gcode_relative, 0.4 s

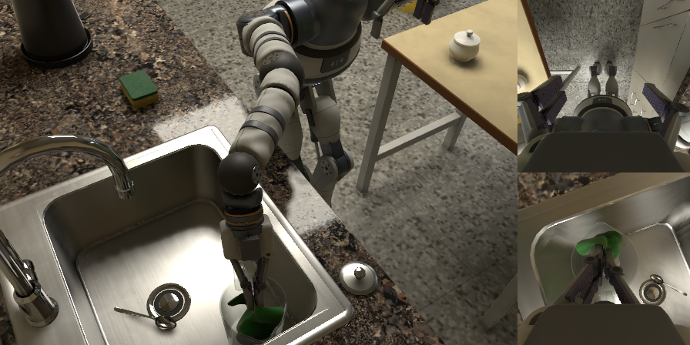R 603 -556 164, 50 -17 -85, -34 -94 -2, 2. L 281 -6 343, 0 0 -100, 0 -100 0, 120. Camera 950 -755 960, -56 33 -76, 50 86 1

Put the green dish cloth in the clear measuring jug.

T1 G91 G1 X3.0 Y-8.3 Z-49.7 A1.0 B2.0 C0.0 S25.9
